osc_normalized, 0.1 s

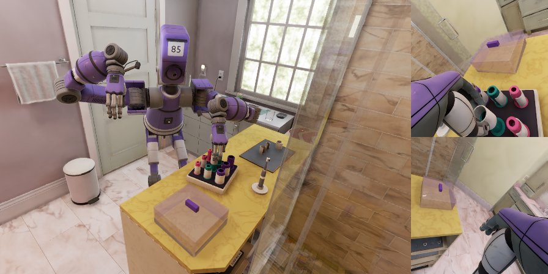R 419 -251 289, 0 0 -100, 99 -14 0, 96, tips 15 -12 123, 21 106 124, 4 106 125, -13 107 122. L 551 125 113, 0 0 -100, -99 13 0, 24, tips 15 -28 124, 24 -67 125, 6 -68 125, -11 -43 56. Base. Camera 1283 -199 621, -83 31 -47, 30 95 8

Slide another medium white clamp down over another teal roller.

[0.000, 0.000, 0.000, 0.000, 0.000, 0.000, -1.00, 0.000, 0.000, 0.000, 0.000, 0.000, 0.000, 0.000, 0.000, 0.000, 0.000, 0.000, 0.000, 0.000, 0.001, -0.052, 0.000, 0.000, 0.000, 0.80, 0.000, 0.000, 0.000, 0.000, 0.000, 0.000, 0.000, 0.000, 0.000, 0.000, 0.000, 0.000, 0.000, 0.000, 0.000]
